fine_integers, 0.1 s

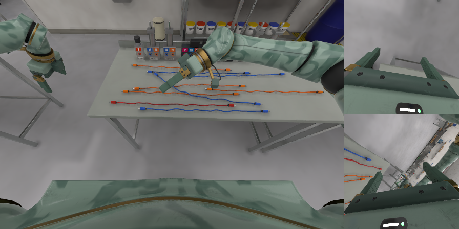R 429 20 236, -35 81 -48, -75 7 66, 110. L 549 526 159, 0 41 -91, 100 -2 -1, 110. Base. Head 0 58. Camera 143 0 518, 53 0 -85, 0 -100 0
42860,1955,23626,-13747,21742,15152,11000,54860,52648,15936,-20055,-19711,-4231,11000,0,0,0,8,10139

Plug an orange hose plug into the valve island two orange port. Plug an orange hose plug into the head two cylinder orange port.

42772,239,18959,-17619,22496,11685,11000,54892,52655,15918,-20057,-19709,-4224,11000,0,0,0,7,10136
